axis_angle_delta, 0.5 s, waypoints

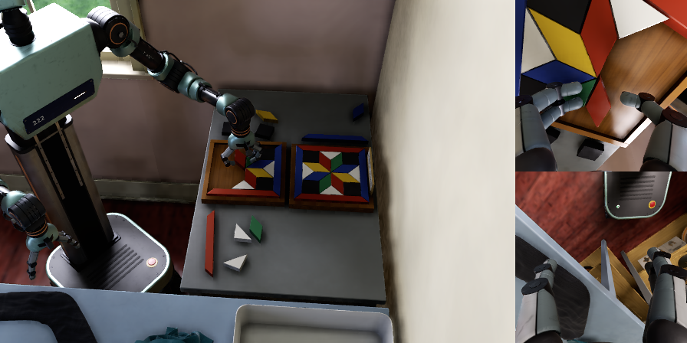R 261 -243 50, 0 0 -100, 0 100 0, 126, tips 0 -75 146, 12 74 147, -12 74 147. L 426 405 44, 0 0 -100, -50 -87 0, 49, tips 0 34 130, 12 -32 131, -12 -32 131. Base. Camera 1277 -474 1402, -44 49 -75, 75 66 -1

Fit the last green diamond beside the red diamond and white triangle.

right position: 0.1 -0.1 0.0
left position: 16.3 -12.9 0.0; rotation: 0.10 -0.03 -0.99 3.4; thumb: 0.0 0.1 0.0; index: 0.0 0.0 0.0; middle: 0.0 -0.1 0.0
base: 0.0 0.0 0.0
